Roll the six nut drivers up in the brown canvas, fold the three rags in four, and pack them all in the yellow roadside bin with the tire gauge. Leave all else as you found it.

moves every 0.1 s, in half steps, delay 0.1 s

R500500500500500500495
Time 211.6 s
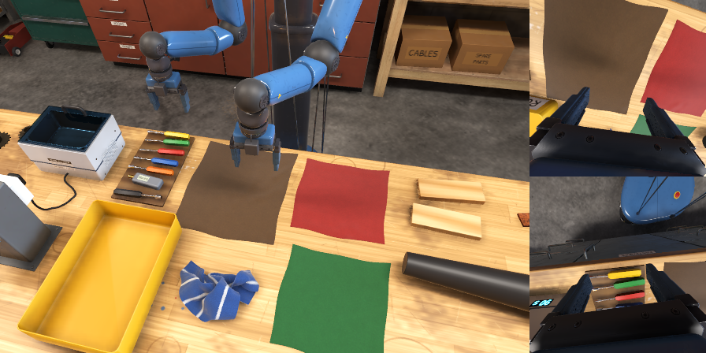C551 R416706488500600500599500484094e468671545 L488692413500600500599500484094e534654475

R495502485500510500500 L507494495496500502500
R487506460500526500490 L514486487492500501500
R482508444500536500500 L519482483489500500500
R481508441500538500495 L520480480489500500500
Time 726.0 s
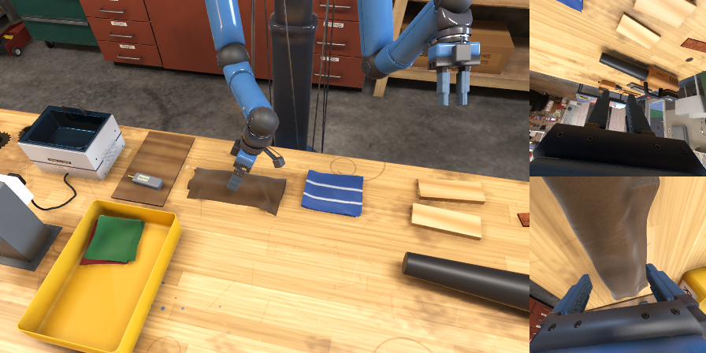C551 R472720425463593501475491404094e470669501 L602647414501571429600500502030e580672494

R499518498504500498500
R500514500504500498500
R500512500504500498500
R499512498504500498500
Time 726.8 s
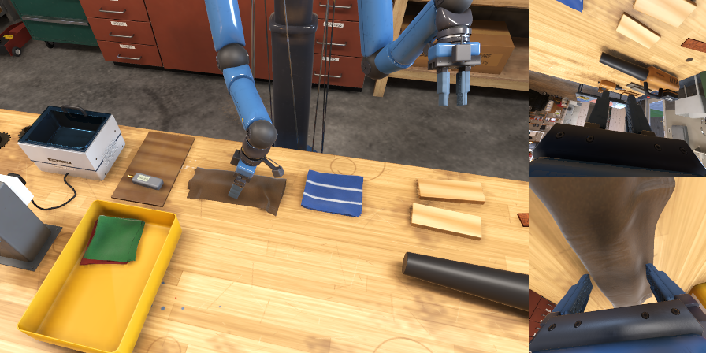C551 R472727424465593507474498403094e470667497 L602647414501571429600500502030e580672494

R500510500504500500500
R499508498504500498500
hold
R500502500
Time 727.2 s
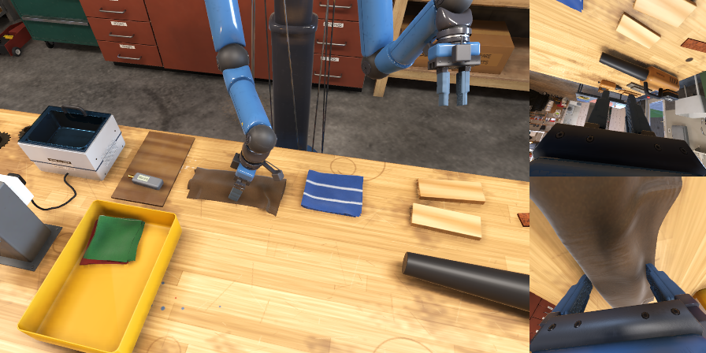C551 R472729424466593510474501403094e470666495 L602647414501571429600500502030e580672494

R501502502500500500496
hold
hold
hold
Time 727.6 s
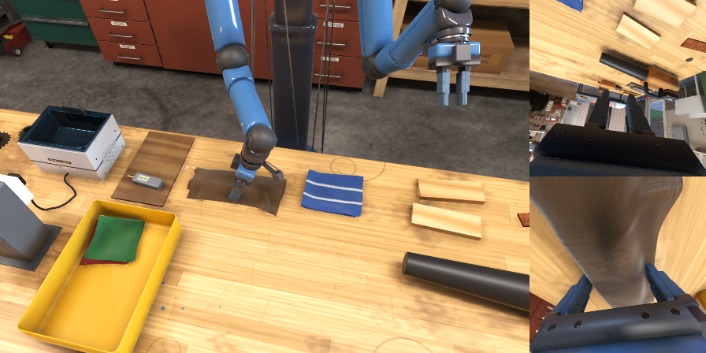C551 R472729424466593510474501403090e471666495 L602647414501571429600500502030e580672494

R500498500500500500495
hold
hold
hold
R500500500500500500495
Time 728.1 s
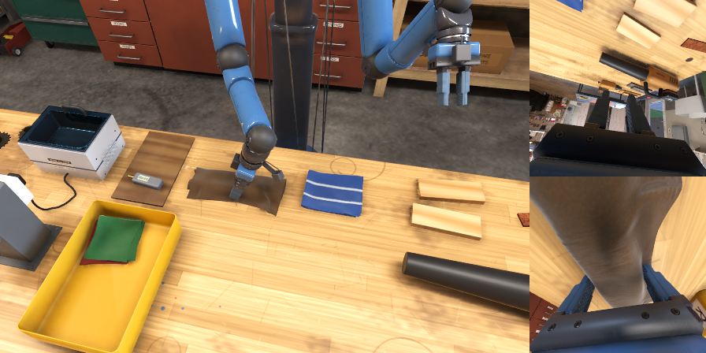C551 R472729424466593510474501403085e471666495 L602647414501571429600500502030e580672494

hold
hold
hold
R498500501500500500496
hold
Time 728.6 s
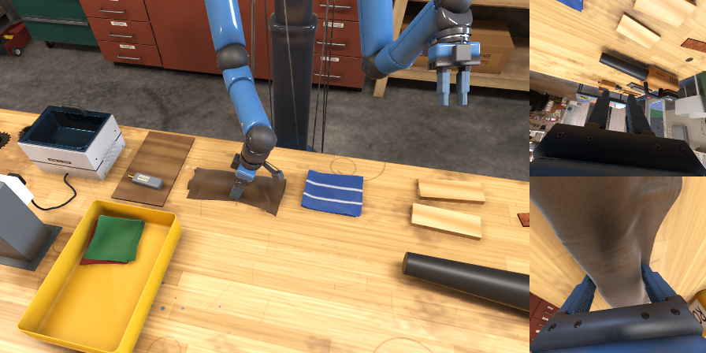C551 R472729424466593510474501403076e470666495 L602647414501571429600500502030e580672494

hold
hold
R501498502500500500495
hold
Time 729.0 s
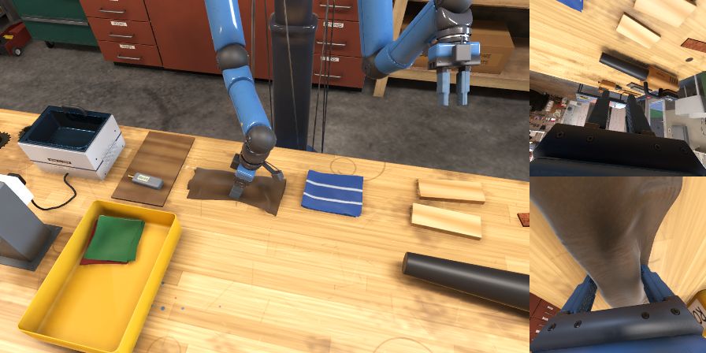C551 R472729424466593510474501403071e470666495 L602647414501571429600500502030e580672494

R500500500
hold
hold
R500500500500500500496
hold
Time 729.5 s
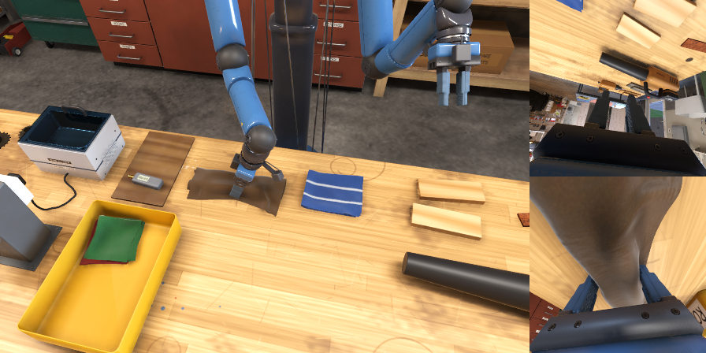C551 R472729424466593510474501403067e470666495 L602647414501571429600500502030e580672494

R500498500500500500495
hold
hold
R500500500500500500496
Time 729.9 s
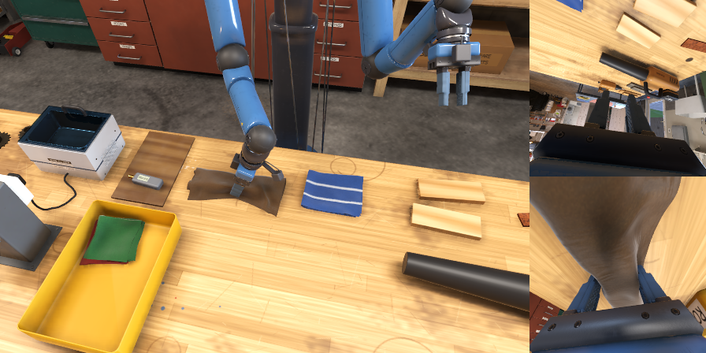C551 R472729424466593510474501403063e470666495 L602647414501571429600500502030e580672494

hold
hold
hold
R501500502500500500495
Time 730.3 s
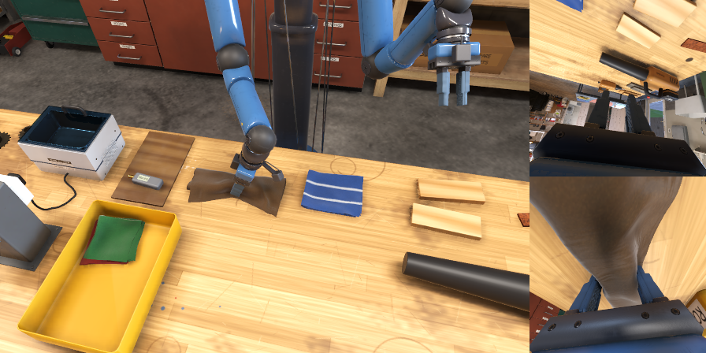C551 R472729424466593510474501403059e471666495 L602647414501571429600500502030e580672494

hold
hold
R500500500500500500496
hold
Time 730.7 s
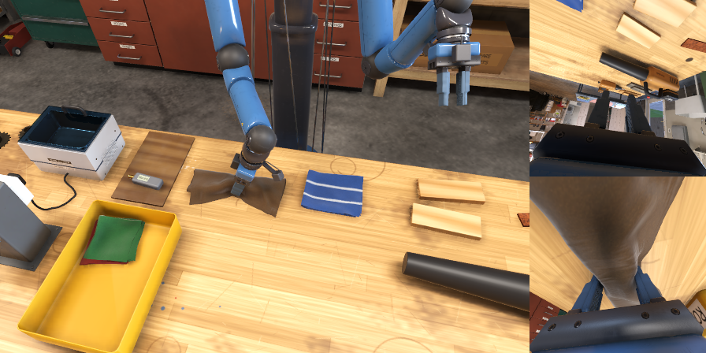C551 R472729424466593510474501403051e471666495 L602647414501571429600500502030e580672494

R500500500500498500495
hold
R500500500500500500500
hold
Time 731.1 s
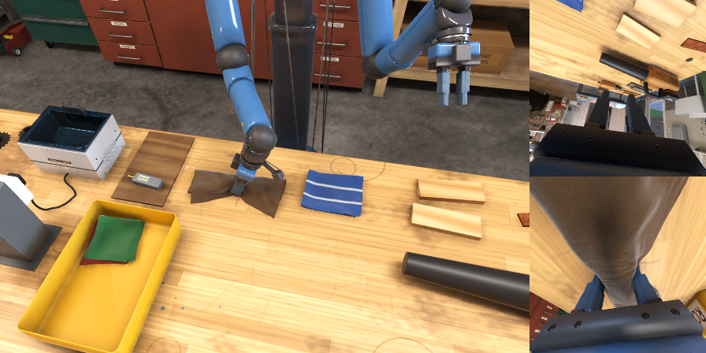C551 R472729424465593510475501403048e471666495 L602647414501571429600500502030e580672494

hold
hold
hold
hold
R498500501500500500495
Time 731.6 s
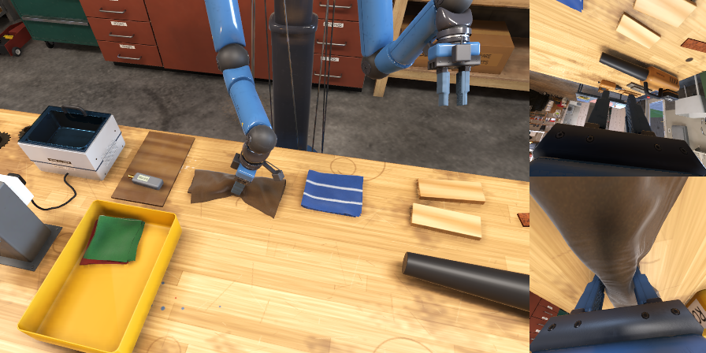C551 R472729424465593510475501403048e471666495 L602647414501571429600500502030e580672494

hold
hold
hold
R500502500
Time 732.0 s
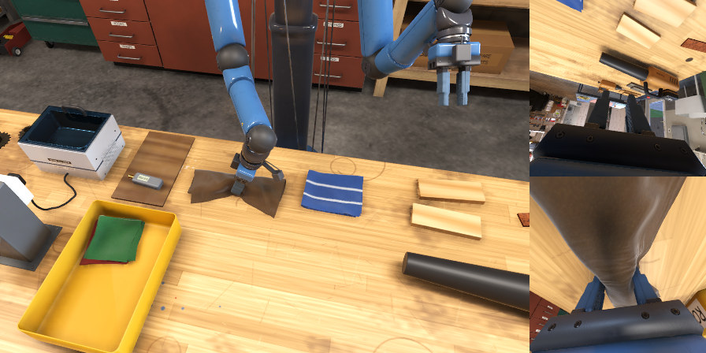C551 R472728424465593510475501403047e471666495 L602647414501571429600500502030e580672494

R500502500500500500505
hold
R500502500500500500505
R500502500500500500505
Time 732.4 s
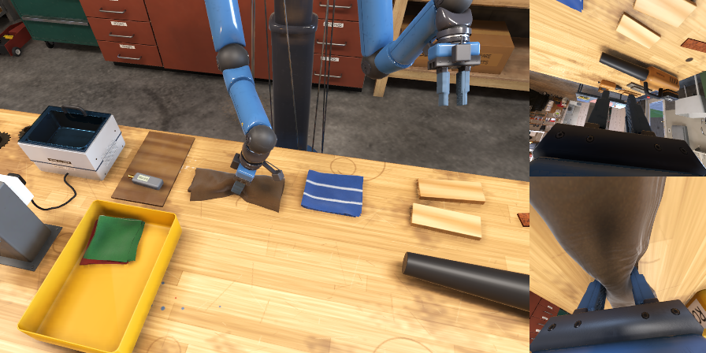C551 R472729424465593510475501403041e471666495 L602647414501571429600500502030e580672494

R500502500500500500505
R500500500500500500505
hold
R500502500500500500505
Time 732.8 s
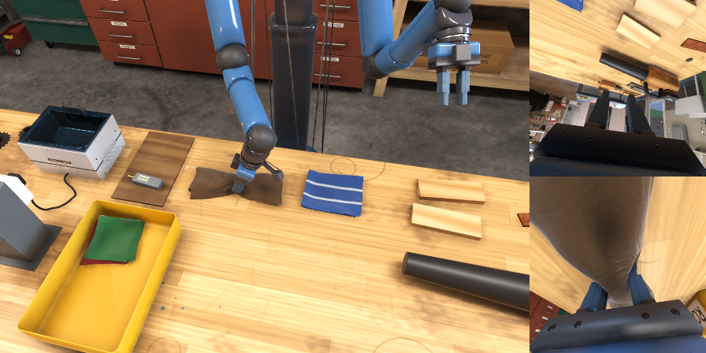C551 R472728424465593510475501403038e471666495 L602647414501571429600500502030e580672494

hold
hold
hold
hold
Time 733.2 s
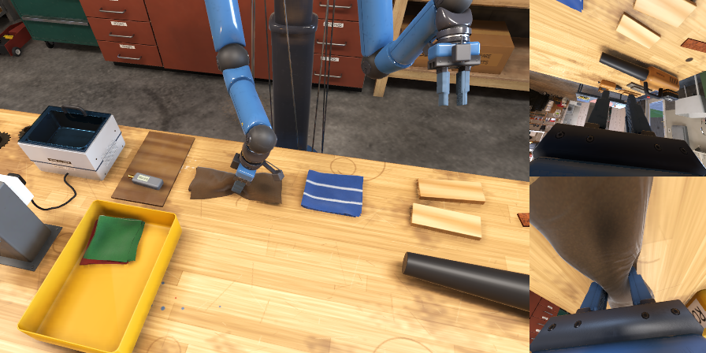C551 R472728424466593510475501403037e471666495 L602647414501571429600500502030e580672494

hold
hold
hold
hold
hold
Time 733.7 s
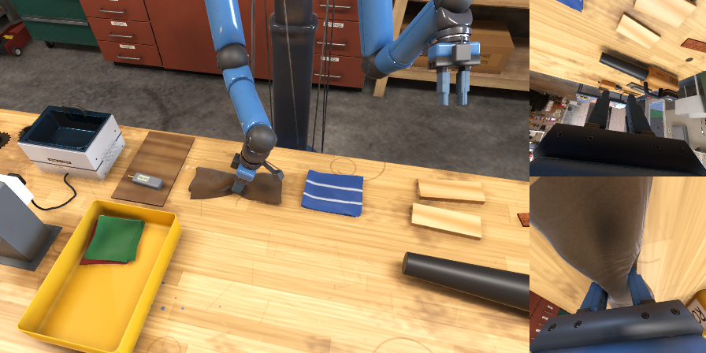C551 R472728424466593510475501403037e471666495 L602647414501571429600500502030e580672494

hold
hold
R500498500500500500504
R500496500
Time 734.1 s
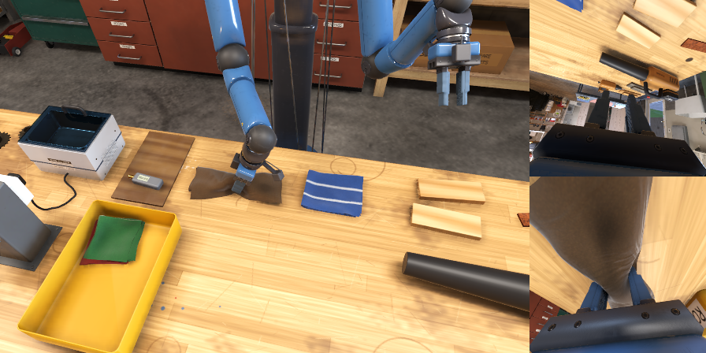C551 R472728424466593510475501403035e471666495 L602647414501571429600500502030e580672494

R499494498500500500504
R499490498498500501504
R499488498498500501504
R500486500498500501504
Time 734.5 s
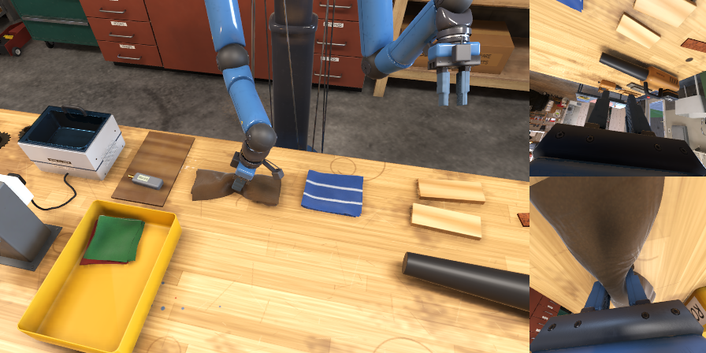C551 R472726424465593510475501403025e470666495 L602647414501571429600500502030e580672494

R500486500498500501504
R500484500498500501504
R499482498498500501504
R499482498
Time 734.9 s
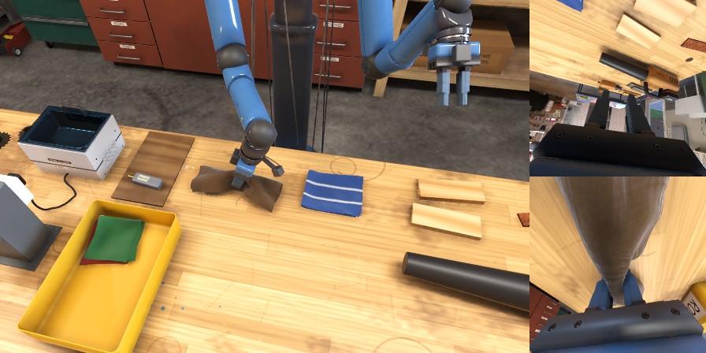C551 R472723424465593508475499403021e470667496 L602647414501571429600500502030e580672494

R500482500498500501504
R502482499
R502482499498500501504
R500484500
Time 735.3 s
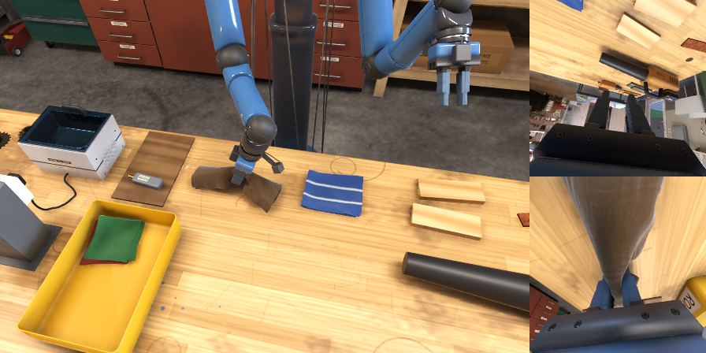C551 R472720424465593507475498403018e470667496 L602647414501571429600500502030e580672494

R500490500
R500494500
hold
hold
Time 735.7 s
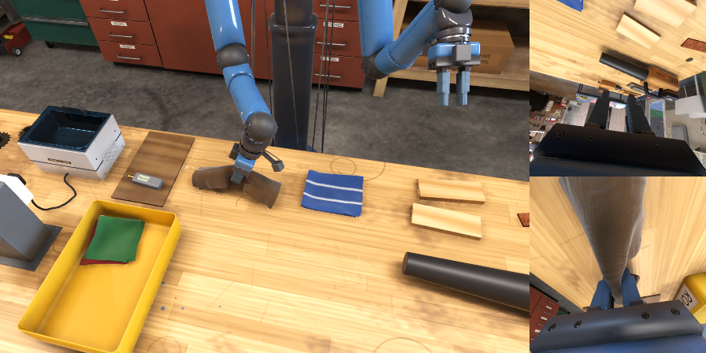C551 R472719424464593507475498403018e470667496 L602647414501571429600500502030e580672494

hold
hold
hold
hold
R500494500497500499500
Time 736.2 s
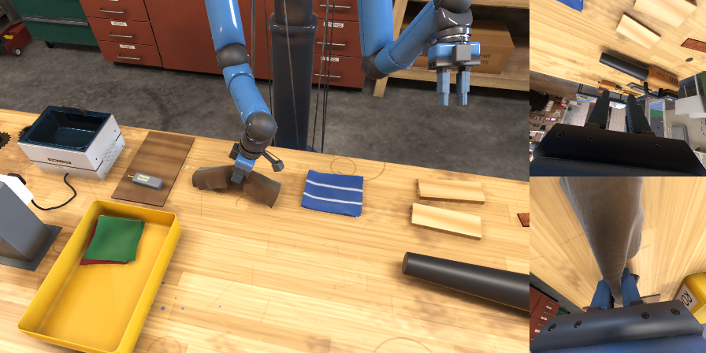C551 R472719424464593507475498403018e470667496 L602647414501571429600500502030e580672494

R500488500496500500500
R500486500496500502504
R499484498496500502500
R499486498496500502500
